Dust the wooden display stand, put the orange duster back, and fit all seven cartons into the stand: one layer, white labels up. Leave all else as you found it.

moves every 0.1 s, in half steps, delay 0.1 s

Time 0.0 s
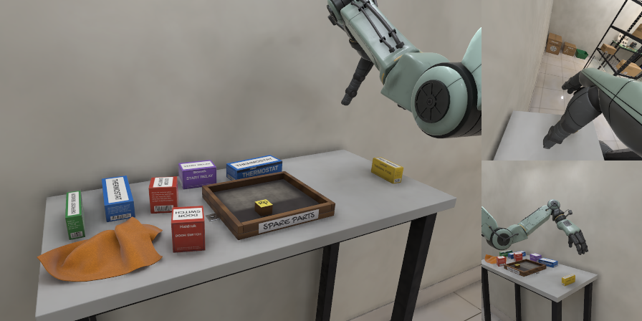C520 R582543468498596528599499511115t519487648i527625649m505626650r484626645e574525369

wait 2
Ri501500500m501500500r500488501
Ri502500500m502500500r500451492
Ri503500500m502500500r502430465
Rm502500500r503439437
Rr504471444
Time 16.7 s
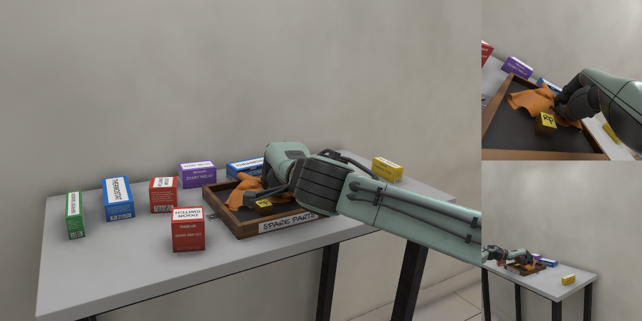C520 R518580416493580559493440580000t521549649i533561651m509564651r486552567e595548304

R480512577
R435512542
R417510487
R407510458
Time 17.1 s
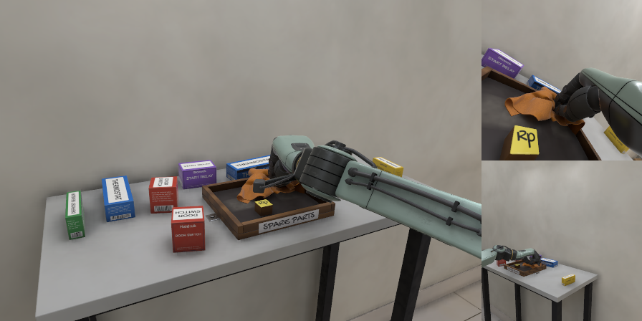C520 R518580427494580560493440580000t520549649i533561651m509564651r486552567e589548309

R405510454
R404510456
R414510453
R463510435
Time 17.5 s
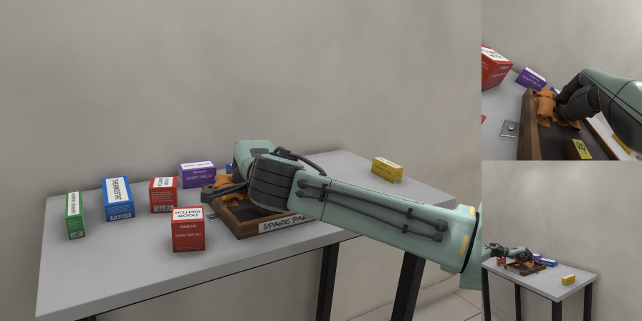C520 R498580418494580560493439579000t520549649i533561651m509564651r486552567e580547314

R521510429
R557510482
R572510545
R588510551
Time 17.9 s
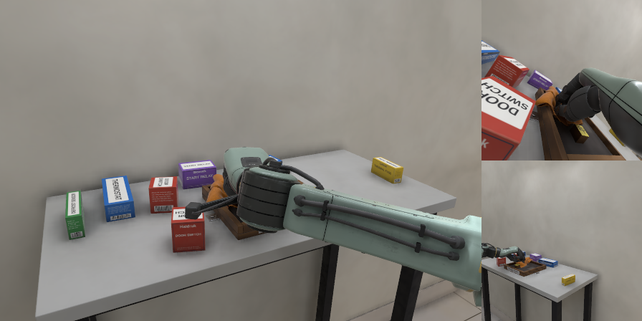C520 R498580408494580560493439579000t521549649i533561651m509564651r486552567e584548311

R603512527
R608510518
R595510528
R540510558
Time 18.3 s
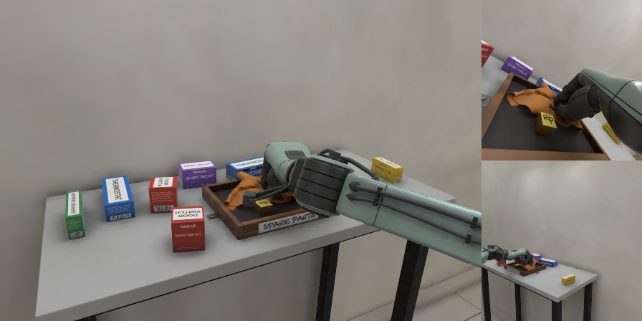C520 R518580416493580559493440580000t521549649i533561651m509564651r486552567e595548304

R485510579
R475510560
R489510522
hold
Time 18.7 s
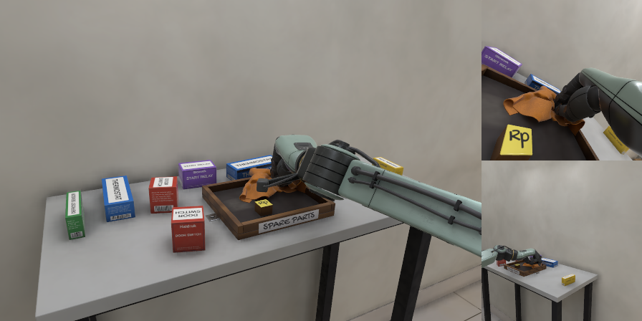C520 R521580429494580559493440580000t520549649i533561651m509564651r486552567e590548308

hold
R500504500498502499500
R500494500497502500500
R500462500496506505500
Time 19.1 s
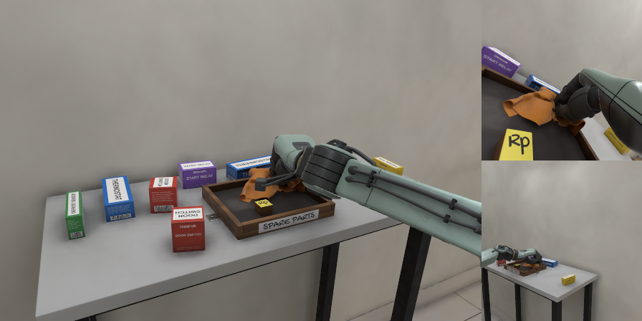C520 R521580429494580559493440580000t521549649i533561651m509564651r486552567e590548309

R500428500494512508500
R495408496492514512500
R489402491491514514500
R476404482490516515500
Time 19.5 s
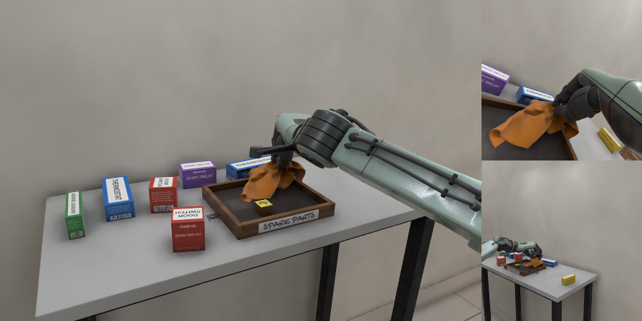C520 R521567429493582556503444583000t520549649i533561651m509563651r486552567e588548311

R460412469490516515500
R445432454491516514500
R434454445493516515500
R425476437493514515500
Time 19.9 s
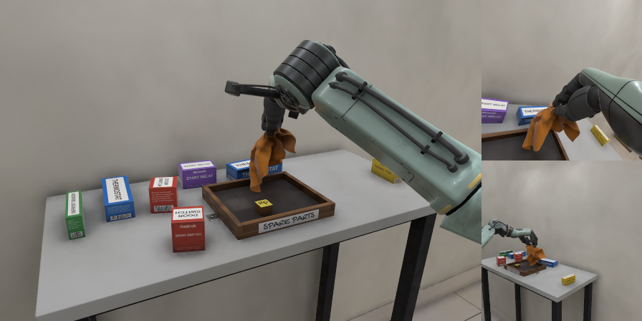C520 R513548422490585552519451585000t520549649i533561651m509563651r486552567e580547316

R419490432491514516500
R417498430493514518500
R417500430494514516500
R417500428494514516500
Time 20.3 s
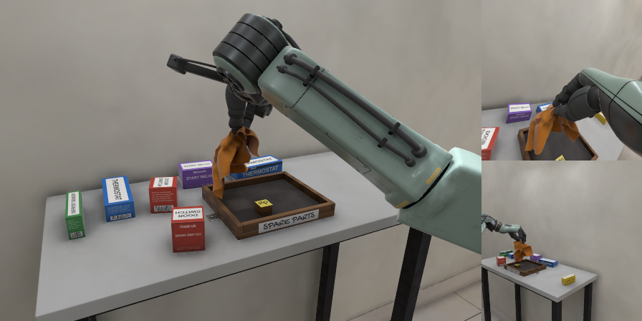C520 R495545407484586549535458584000t520549649i533561651m509563651r486552567e569545318

R417500428494512516500
R417500428496512517500
R417500428496512517500
R419502429496512517500
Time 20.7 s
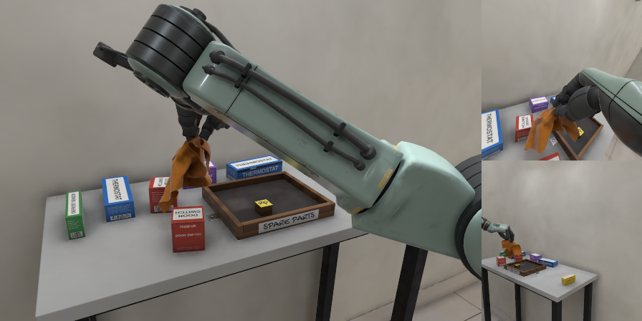C520 R477545391478585549548466581000t520548649i533561651m509563651r486552567e555541317

R419506432497512516500
R426522435497512516500
R436542443499510517500
R448562453500508516500
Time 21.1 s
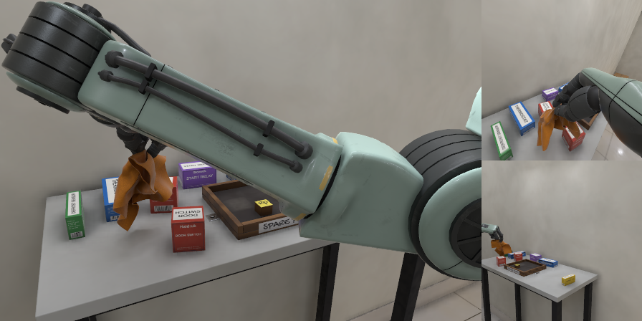C520 R459547376473582550560473576000t520548649i533561651m509563651r486552567e542535313

R460576464500508513500
R475584477498504509500
R488586490499500504500
R497578497499500502500
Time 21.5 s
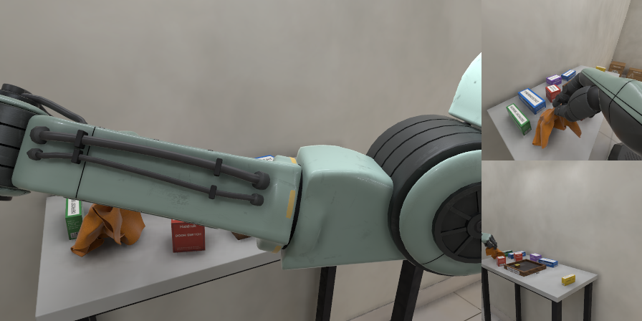C520 R450563368468579553567479571000t520548649i533561651m509563651r486552567e536532309

R500564500
R500542500
R500520500
R501506498
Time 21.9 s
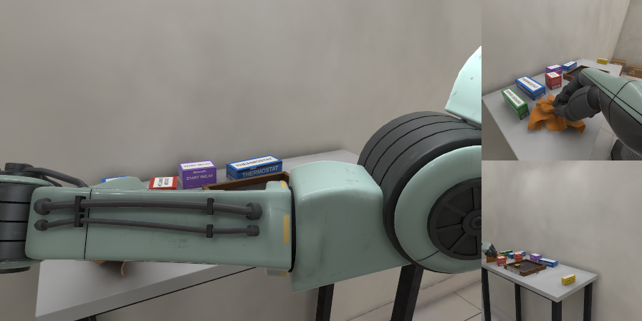C520 R449578367468579553567479571000t520548649i533561651m509563651r486552567e535531309

hold
hold
hold
R499492502498498499500
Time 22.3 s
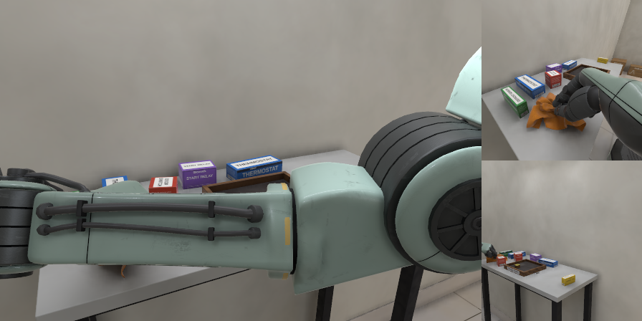C520 R449579367468579553567480571000t520548649i533561651m509563651r486552567e535531309

R499480502498498496500
R502452501499494492500
R503424503500488484500
R508408509501486480500
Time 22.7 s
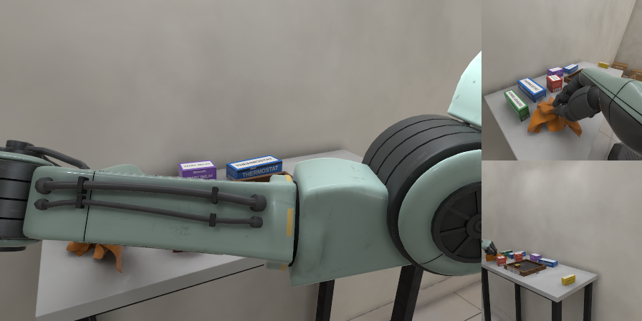C520 R449571367470581550563477574000t520548649i533561651m509563651r486552567e536532310

R517404517501486477500
R532412530501484477500
R548424543504482477500
R563448556507482477500
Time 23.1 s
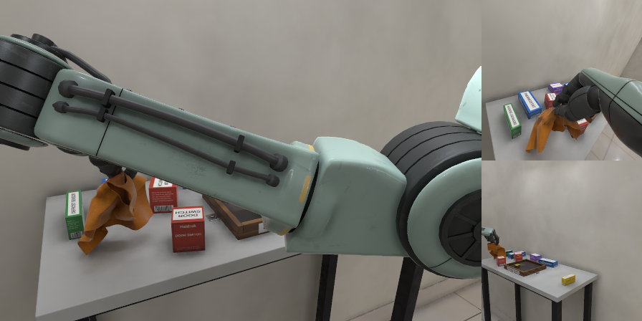C520 R455551372478585547548467581000t520548649i533561651m509563651r486552567e539533311

R572470563507482477500
R578488569508482478500
R581498571511482478500
R583502570511482478500
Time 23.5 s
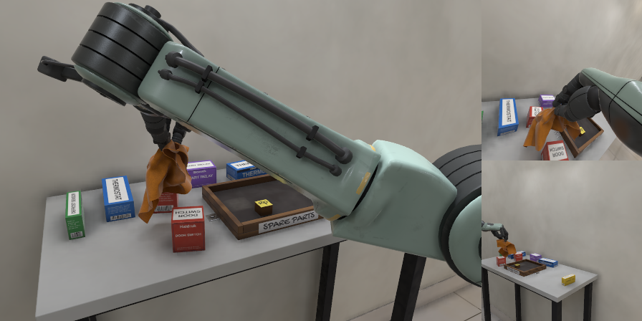C520 R471545386486586548529457585000t520548649i533561651m509563651r486552567e551539315

R581506566512480479500
R575518560512480479500
R564532554514480480500
R552542544514482483500
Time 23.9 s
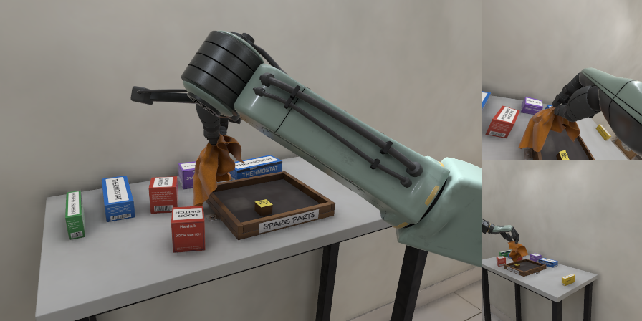C520 R489547401492584554508447584000t520549649i533561650m509563651r486552567e568545316

R541544532513484485500
R526532519509488489500
R511518509504494495500
R505508504
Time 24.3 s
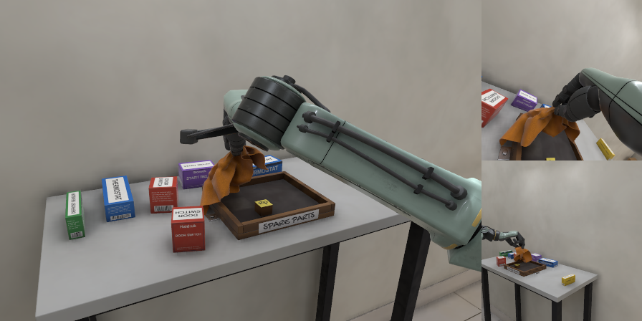C520 R497555408495581559493441580000t520549649i533561650m509563651r486552567e580547313

hold
hold
hold
hold
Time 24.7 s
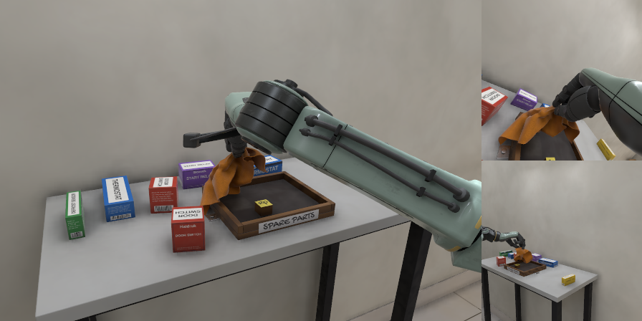C520 R497555408494580559493441580000t520549649i533561650m509563651r486552567e581547312

hold
hold
hold
hold
R499510502
